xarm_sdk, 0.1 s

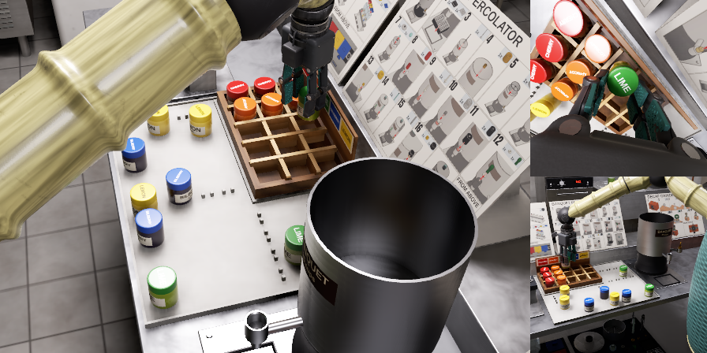R 888 56 113, 0 0 -100, 15 -99 0, 43. Camera 232 -666 842, 45 56 -69, 80 -60 2
arm.set_servo_cartesian([888.1, 55.7, 112.9, -179.9, -0.3, 8.4])
arm.set_gripper_position(324)

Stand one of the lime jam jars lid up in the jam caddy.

arm.set_servo_cartesian([888.4, 55.4, 104.6, -179.9, -0.4, 8.4])
arm.set_gripper_position(257)
